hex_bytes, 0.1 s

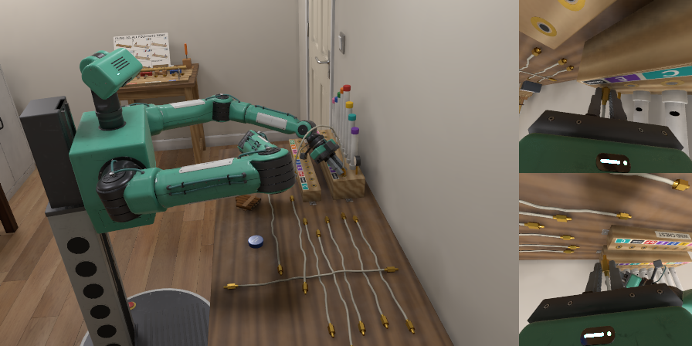R 66 766 1348, 63 73 26, -40 2 91, 15. L 260 817 1446, 59 62 -52, 67 -1 74, 15. Base. Camera 921, -3 49 87, 100 6 0

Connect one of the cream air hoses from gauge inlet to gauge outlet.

7FF800805800800800FFF7D68027E68077E77F7FFF800800800
